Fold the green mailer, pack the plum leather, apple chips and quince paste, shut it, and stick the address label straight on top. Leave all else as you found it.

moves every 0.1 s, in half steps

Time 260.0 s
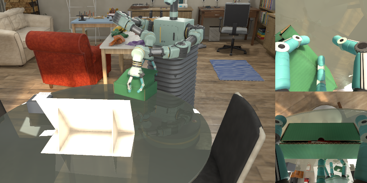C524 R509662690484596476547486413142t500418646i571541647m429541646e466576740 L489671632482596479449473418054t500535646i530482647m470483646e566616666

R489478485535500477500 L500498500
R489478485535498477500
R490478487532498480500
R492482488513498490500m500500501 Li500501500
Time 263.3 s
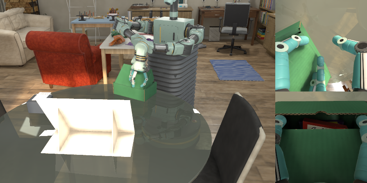C524 R495664669491599485547491412142t500418646i571542646m428541646e466587736 L495660631481596482464476410056t500535646i531481646m469481646e572611663

L559456510520456511500
Ri497499501 L558456511520456511500m500501500
L558458514520458511500
Rm503499501 L558458517518458512500
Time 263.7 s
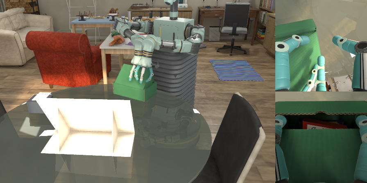C524 R495664669491599485547491412142t500418646i571541646m428541646e466587736 L504654633478597487489485402055t500535646i530482646m469482646e584607658

Rm503499502 L561462530520458514500
L563468547520458514500
L566472565520458514500
Rm504499501 L567478576520458511500
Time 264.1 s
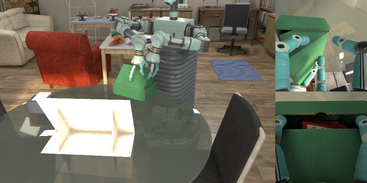C524 R496664669491599485547491412142t500418646i571541647m428541647e466587736 L514648640472596491514495401055t500535646i530482646m469482646e598604655

R497500497m504499501 L558490574516466508500
R492500491501498498500 L543506558512478505500
R492502488504496498500 L527518543
Ri498500501 L517526530
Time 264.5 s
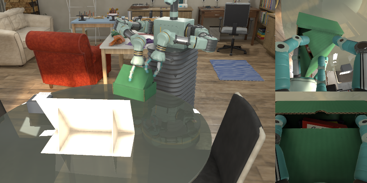C524 R495664667492599486548492413142t500418646i571540647m429541647e467588736 L522649649470595493526502404055t500535646i530482646m468484646e608604654

R495502496504498498500 L512528526
R498500499505500497500i498501501 L514530524m503498500
R497498500507500495500t500500501m502500501 L512532523
R500498503507500495500 L511532522m504497500
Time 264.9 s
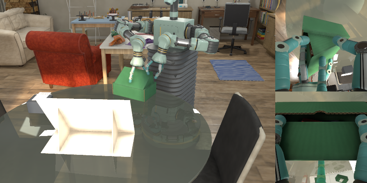C524 R495665667493599489549494413142t500417646i572540647m431541647e468589735 L524654652470595494527502404056t500535646i530482646m466485647e611606654

R501496506t500501501i497502501m499500500 L509532520m505497500
R501494506500502500500 L509536520m507497500
R501494506i496503501 L507530516
Ri495503501m499500500 Lm508496500
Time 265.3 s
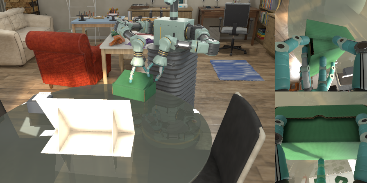C524 R495665668494599490549495413142t500418647i573539647m430541647e468590735 L525658655470595494527502404057t500535646i530482646m465485647e612609654

Ri495504501 L504510508m509496499
Ri494504501 Lm510496499
Ri494505501 Lm511495499
Lm512495499
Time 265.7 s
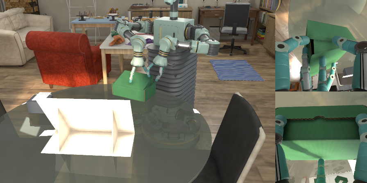C524 R495665668493599490549495413142t500418647i573539647m429541647e468589735 L525659655469595494527502404056t500535646i530482646m465485647e613610654

R499490504i493505501
R509480520 L501508506500498497500m513494499
R515466538i493506500 L502514507500494497500m512494499
R509442549i494505500 L502520510
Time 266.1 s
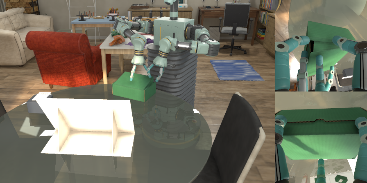C524 R497662671493599490549494413142t500418647i567544647m429541647e467587736 L525661655470595493529502404053t500535646i530482646m475479646e613610654

R494426552i499501500 L502524510
R467418553i504497500 L504528511m502500499
R441422553i505496500 L505532509m500500499
R415440557 L504534508m499501500
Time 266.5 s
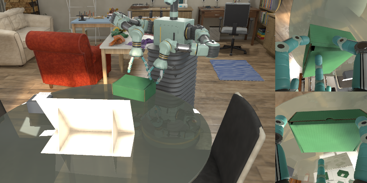C524 R491650679493599489548494413142t500418647i570542647m429541647e461578744 L526665657471595493529502404052t500535646i530482646m476479646e613613655

R398456558 L502532507m498501500
R387468562 L501528506
R385472564 L500524503m498499501
R385472564 Lm497499501
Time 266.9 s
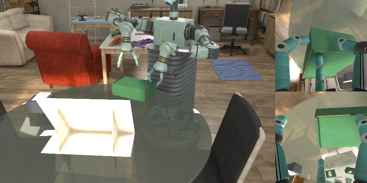C524 R473645689494599489548494413142t500418647i571541647m429541647e450576757 L526670657470595493529502404052t500535646i530482646m475480645e613616655

R395474558 L502506501
R424482541 L500492503m496500502
R459490521 L499472502m495500502
L499448502m494501502
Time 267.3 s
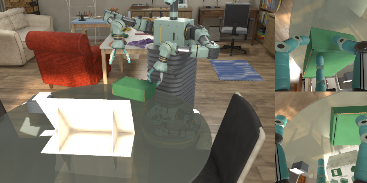C524 R461642695494599490548494413142t500418647i571541647m429541647e444577768 L526668657471595493529502404054t500535646i530482646m471480647e614616655

L500432500m497502500
L502444501m499502500
hold
hold
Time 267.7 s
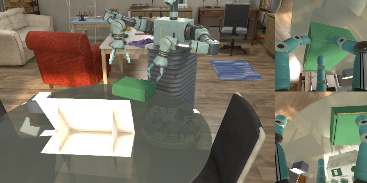C524 R461642695494599490548494413142t500418647i571541647m429541647e444576768 L526660657471595493529502404055t500535646i530482646m469482647e613610654

hold
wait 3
R503496503
hold
hold
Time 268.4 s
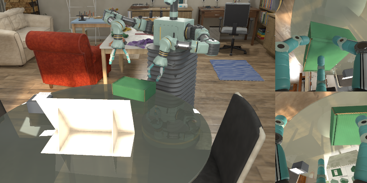C524 R461642695494599490548494413142t500418647i571541647m429541647e444576768 L526660657471595493529502404055t500535646i530482646m469482647e613610654

hold
R503496500498486509500t500505500i496497500m505497500 L505466504500494500500t500496500i497503500m505503499
R504494498499472517500t500512500i490494500m511494500 L511440506501486498500
R507492498498460524500t500511499 L521432509504474498500t500496501m504502500
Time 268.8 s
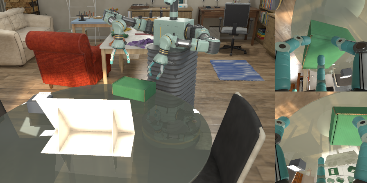C524 R462642694489599489556496417131t500426648i564537648m436537647e444576768 L527655657471596492533502406048t500532646i528484646m473484646e613607654

R507490498498458527500t500509499i492495499m508495499 L530452514505464497500t500499500i499501500m502501500
R507490498498458527500t500506499i492495499m508495499 L536472516508458496500t500494498i493504498m507504498
R508492496500458528500t500505500i491495500m509495500 L537480515508454496500t500499500i499500501m500501500
R507492498500458528500t500506500i490495500m510494500 L537482515508454496500m499500500
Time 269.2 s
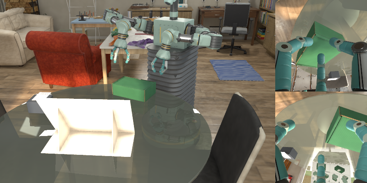C524 R462641694477596484574506433110t500435647i554531647m446531647e445575766 L532650659475596490555505416040t500529646i525486646m476486646e616600655

R507492498499458530500t500506500i490494500m510494500 L537482515508452496500
R506492499497456529500t500507500i490494500m510494500 L537482518508454496500
R506492499498456527500t500508500i490494500m510494500 L537482518508452496500
R506492499498456527500t500508500i490494500m510494500 L537482515508454496500
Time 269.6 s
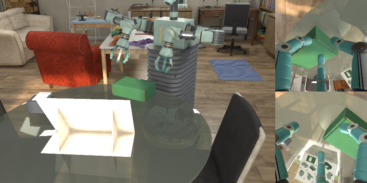C524 R463640693468592477585517450090t500442647i544525647m456525647e445575766 L538648661479597488572507431044t500530647i526485647m474485646e619594656

R506492499498458527500t500508500i490494500m510494500 L537482515509454495500
R506492499498458527500t500508500i490494500m510494500 L537482515509454495500
R506492499498458527500t500508500i489494500m511494500 L537482515508454496500
R504492498498458527500t500512500i491495500m506497500 L536482516508452496500
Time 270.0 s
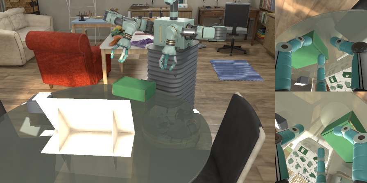C524 R463639692460586467591532474062t500453647i531518647m470517647e444576767 L545645664485598489590508456044t500530647i526485647m474485646e622588657

R504492498498458527500t500512500i495497500m505497500 L537482515508452496500
R506492499498458527500t500512500i497498500m503498500 L537482515509452495500
R506494499498458527500t500502500i498499500 L537482515509454495500
R504494501498458527500t500503499i493496498m508496498 L536482516508454496500
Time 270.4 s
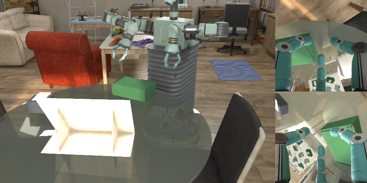C524 R464638691457580457589544493049t500465647i527515647m473515647e443579768 L550643666490599490598508479044t500530647i526485647m474485646e625583659

R503492500497458529500t500504500i499500500m501500500 L536482516508454496500
R503492500497456529500t500505500i496498499m504498499 L536482516508454496500
R506492499500456528500t500509498i492496497m508495497 L537480515508454496500
R504492498500458528500t500501500i501501500m499500500 L537482515508454496500
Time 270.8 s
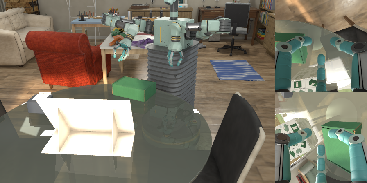C524 R464636690457571445579560516035t500471646i520512645m480512645e440582771 L557640668494600493599506509044t500530647i526485647m474485646e629578661

R504492498498458527500t500501500i504502501m496502501 L537482515509454495500
R503494500498458527500t500498501 L537482515509452495500
R503494500498456527500 L537482515509452495500
R503492500498458527500 L537482515508452496500
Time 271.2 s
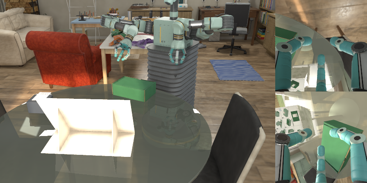C524 R465635689461565434562571533044t500470646i525515647m474515646e438586775 L563638671498600497593503536044t500530647i526485647m474485646e633574663

R503492500498458527500 L537484515508456496500
R503492500498458527500 L527488512505468497500
R504492498498456527500
R503492500497456529500
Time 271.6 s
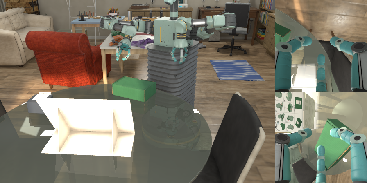C524 R466635689468559426544578544044t500470646i526515647m474515646e435590781 L567636672500600500586500551044t500530647i526485647m474485646e637572665

R501492498497456529500
R501492498497458529500
R501492498498460527500
R503494500498470519500
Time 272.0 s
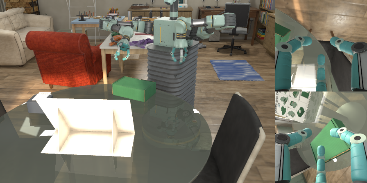C524 R466633688478553418517584551044t500470646i526515647m474515646e432594787 L567636672500600500586500551044t500530647i526485647m474485646e637572665

hold
R502496501500494503500
R502496501
hold
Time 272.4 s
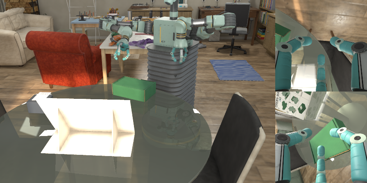C524 R466633688481553417512585552044t500470646i526515647m474515646e432594789 L567636672500600500586500551044t500530647i526485647m474485646e637572665

hold
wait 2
B503495501
B507487503
B513477505
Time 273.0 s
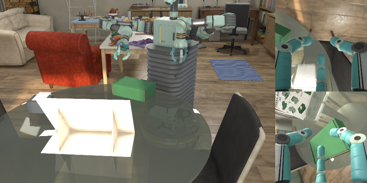C524 R466633688481553417511585552044t500470646i526515647m474515646e430594789 L566636672500600500586500552044t500530647i526485647m474485646e635572666

B518468507
L492496504 B523459509
B527452512
B531446513
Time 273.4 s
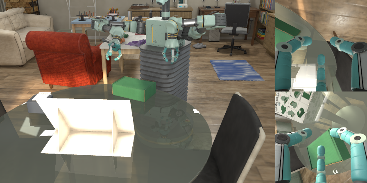C524 R449633687483553417511585552044t500470646i526515647m474515646e412594787 L551636674500600500584500554044t500530647i526485647m474485646e620572669

B533441514
B535437514
B536435515
B537435515
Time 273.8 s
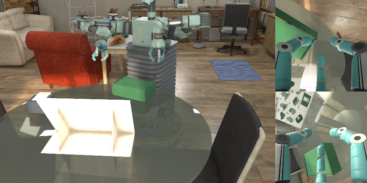C524 R426633684486553416508585552044t500470646i526515647m474515646e385594783 L527636675500600500582500557044t500530647i526485647m474485646e597572673

B536437515
B535440514
B532444513
B529449512
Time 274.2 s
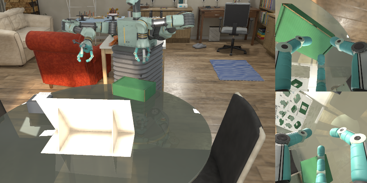C524 R402633681490553416507585553044t500470646i526515647m474515646e357594778 L503636676501600500580500560044t500530647i526485647m474485646e574572676

B524456510
B520464508
B515473506
B510483504
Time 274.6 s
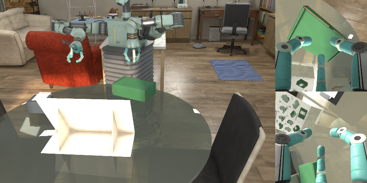C524 R388633679492553416506585553044t500470646i526515647m474515646e340594774 L489636676501600500579499562044t500530647i526485647m474485646e559572678

B504492502
hold
hold
hold
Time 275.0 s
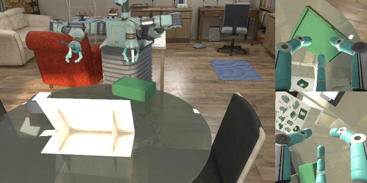C524 R386633678492553416505585553044t500470646i526515647m474515646e338594774 L488636676500600500578500562044t500530647i526485647m474485646e558572679

hold
hold
R472522480497500500500
R448544460494500501500
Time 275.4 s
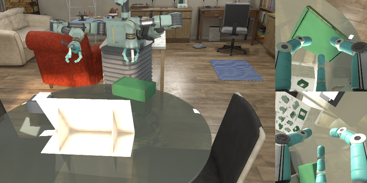C524 R385633677492553415505585553044t500470646i526515647m474515646e338594774 L487636676500600500578500562044t500530647i526485647m474485646e557572678

R422566441492500501500
R413572436489500501500
R411574435489500501500
R413572436489500501500
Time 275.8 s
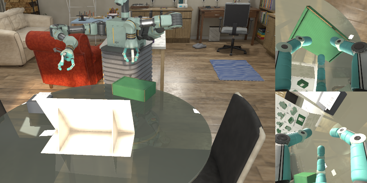C524 R373643668492549413505587549044t500470646i526515647m474515646e336605775 L487636676500600500578500562044t500530647i526485647m474485646e557572678

R414572434489498501500
R417570434489498501500
R423570434490500502500
R435564431492500501500
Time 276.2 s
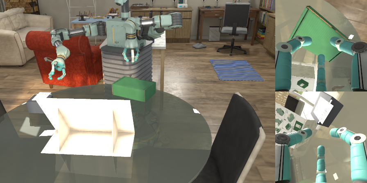C524 R359655657493544411504590544044t500470646i526515647m474515646e338614772 L487636676500600500578500562044t500530647i526485647m474485646e557572678

R454558431
R472550430
R485544430497500500500
R492538434
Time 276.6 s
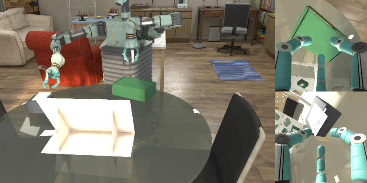C524 R351666644493541409504591541044t500470646i526515647m474515646e342621763 L487636676500600500578500562044t500530647i526485647m474485646e557572678

R497526453
R499512476
hold
hold
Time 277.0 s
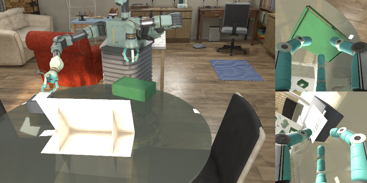C524 R350670637492541409504591541044t500470646i526515647m474515646e346623758 L487636676500600500578500562044t500530647i526485647m474485646e557572679

hold
hold
R499500492t500508500i493496500m507496500
R500502482t500511500i490494500m510494500
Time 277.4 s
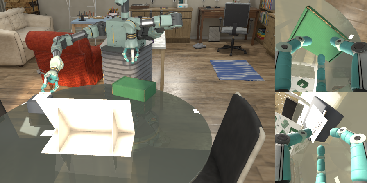C524 R350670637492541409504591541042t500471646i525514647m475514647e346624757 L487636676500600500578500562044t500530647i526485647m474485646e557572679

R497504472t500511500i490494500m510494500
R499504470t500502499i496498498m504498498
R496504471t500506498i492495496m508496496
R497504472t500501500i499499500m501499500
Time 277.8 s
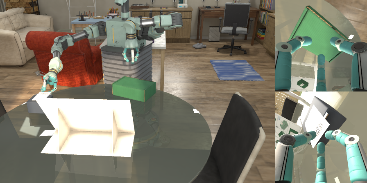C524 R350671633493541409504591541023t500480646i516509646m484509646e350624753 L487636676500600500578500562044t500530647i526485647m474485646e557572679

Rt500504499i495497499m505497499
R499500492t500506498i493496497m507496497
Rt500500501i501501501m499501501
R502496501500498500500t500500501i500500501m500500501
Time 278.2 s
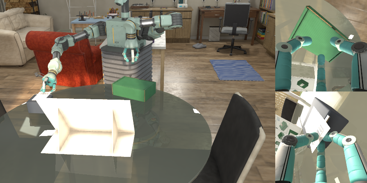C524 R349672629492541409504591541009t500486644i510505643m490506643e351624750 L487636676500600500578500562044t500530647i526485647m474485646e557572679

Rt500498502i503502503m497502503
Rt500503501i499499502m501499502
Ri497499501m502499501
Rt500504500i496498500m504498500
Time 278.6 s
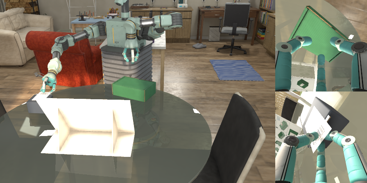C524 R350672629493541409503591541012t500486647i512507647m488507647e352623750 L487636676500600500578500562044t500530647i526485647m474485646e557572679

Rt500505500i495497500m505497500
Rt500505500i495497500
Rt500505500m504497500
Rt500499500i495497500m505497500
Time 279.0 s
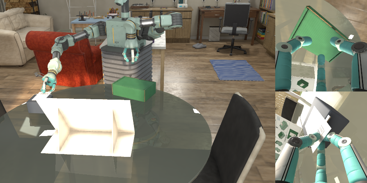C524 R350672629493541409503591541003t500490647i507505647m492505647e351623750 L487636676500600500578500562044t500530647i526485647m474485646e557572679

Rt500503498i496497497m504497497
Rt500507496i491494494m508495494
Rt500512494i487493491m513493491
hold
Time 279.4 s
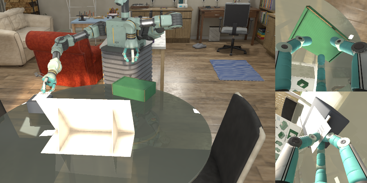C524 R350672629493541409504591541000t500490647i505503646m493504646e352623749 L487636676500600500578500562044t500530647i526485647m474485646e557572679

hold
hold
R501480506 L500496503500516500500
R501460506 L500496503500532500500
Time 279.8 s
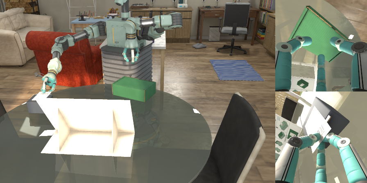C524 R350671629493541409503591541000t500491646i505503646m494504646e352623749 L487636676500600500579500561044t500530647i526485647m474485646e557572678

R499426504 L500496503500546500500
R501404506 L500498503500550500500
R500386503 L499498502500552500500
R502384504 L499498502500552500500
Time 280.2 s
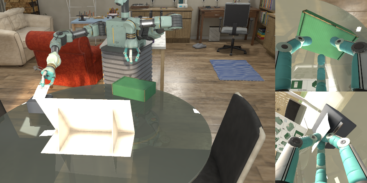C524 R349658629493541409504591541000t500492646i505503646m494503646e349611750 L487636676500600500592500538044t500530647i526485647m474485646e557574678

R502384510502502501500 L499498502500550500500
R508388522503506500500 L499496502500550500500
R518408554504512498500 L499498502500550500500
R528432585505518497500 L499496502500552500500
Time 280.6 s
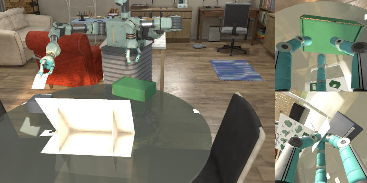C524 R350641632491542410505591541000t500492646i505504646m494504646e348595753 L487636676500600500599500510044t500530647i526485647m474485646e557576676

R538460611507522498500 L499498502500550500500
R542474622508524499500 L499496502500550500500
R545484628510526498500 L499496502500550500500
R545488628510528498500 L499498502500552500500
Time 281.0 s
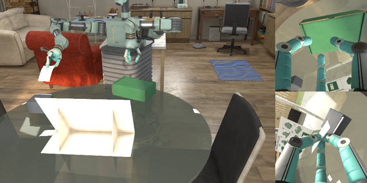C524 R356636651480546413511589544000t500492646i505504646m494504646e342590765 L486636676500600500598500481044t500530647i526485647m474485646e557579675

R547488629510528498500 L499498502500552500500
R545488628510528498500 L500498503500550500500
R545488628510526498500 L502498501500550500500
R542490622510526498500 L500498503500550500500
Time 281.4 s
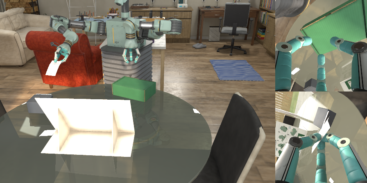C524 R363634672467550420520586546000t500492646i505504646m494504646e340586772 L486636676500600500589500454044t500530647i526485647m474485646e556581675

R531492588507518498500 L500498500500552500500
R516494550 L499496502500548500500
L500496500499534502500
L499498502
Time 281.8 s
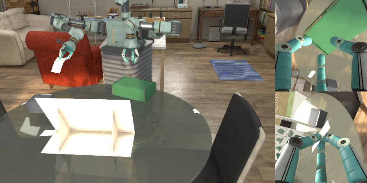C524 R367633683462553424524585547000t500492646i505504646m494504646e340583774 L486636675501600500574500433044t500530647i526485647m474485646e556583674

L499498502500506500500
R502498501 L500498503
hold
hold
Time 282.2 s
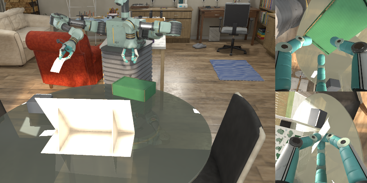C524 R366633683462553424524585547000t500492646i505504646m494504646e340583774 L486636675501600500571500429044t500530647i526485647m474485646e556584674

B499503500
B495510499
B489520498
B483531497
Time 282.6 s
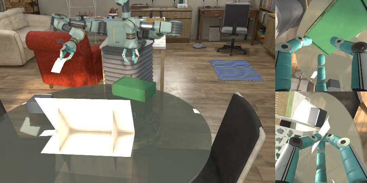C524 R369634683462553425525585547000t500492646i505504646m494504646e344583775 L488636675501600500571499429044t500530647i526485647m474485646e559583673

B478541497
B473550496
B470556496
B468561495
